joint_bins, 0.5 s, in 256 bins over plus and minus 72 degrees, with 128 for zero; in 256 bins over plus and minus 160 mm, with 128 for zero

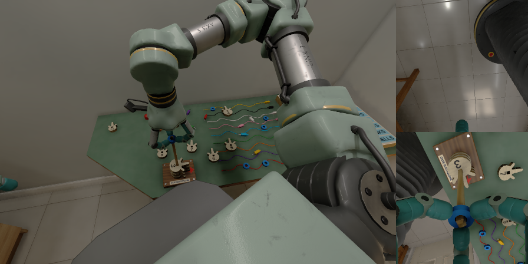R joints 110 37 -99 131 -107 99 -44, 360 -139 224, 1 -1 -100, 27 -96 2, 21, tips 0 -19 132, 16 8 132, -16 8 132. L joints 125 54 -94 126 -101 120 -58, 348 241 339, 0 0 -100, 0 -100 0, 142, tips 0 82 147, 71 -41 147, -71 -41 147. Torso joints 327. Base. Head -34 50. Camera 89 -43 597, 53 -36 -77, -56 -83 0

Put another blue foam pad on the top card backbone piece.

132 101 112 127 113 143 142 11 128 127 128 127 128 128 128 128 128 128 128 128 128 128 128 128 255 128 128 128 128 128 128 128 128 128 128 128 128 128 128 128
